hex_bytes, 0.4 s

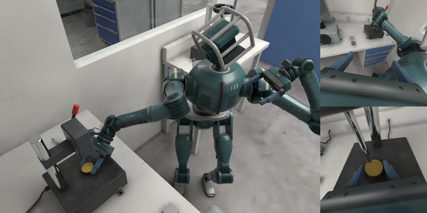R -302 813 517, -47 51 -72, -84 -1 55, 54. L 380 566 704, -85 47 -23, -25 1 97, 110. Camera 933, 0 67 74, 100 0 0

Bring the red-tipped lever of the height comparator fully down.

7FA8037E3800800800590800800800800800800000
